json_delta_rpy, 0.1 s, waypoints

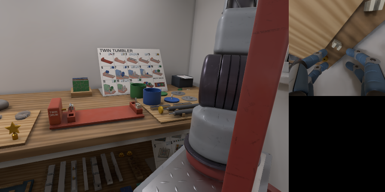R 376 -591 59, -27 -4 -96, 18 -98 0, 44, tips 18 -30 147, 18 30 147, -18 30 146, -18 -29 147. Base. Camera 205 420 290, 60 -75 -28, -78 -63 3

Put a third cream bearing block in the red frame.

{"arm": {"position": {"x": 1.2, "y": -0.5, "z": -8.0}, "rotation": {"roll": 0.0, "pitch": 0.1, "yaw": 0.7}, "grip": 0.32, "thumb": {"thumb_x": 0.0, "thumb_y": 3.0, "thumb_z": -0.5}, "index": {"index_x": 0.0, "index_y": -3.5, "index_z": -0.5}, "middle": {"middle_x": 0.0, "middle_y": -2.5, "middle_z": -0.5}, "ring": {"ring_x": 0.0, "ring_y": 2.3, "ring_z": -0.5}}, "base": {"forward": -0.4, "left": -0.3, "turn_left": 0.0}}
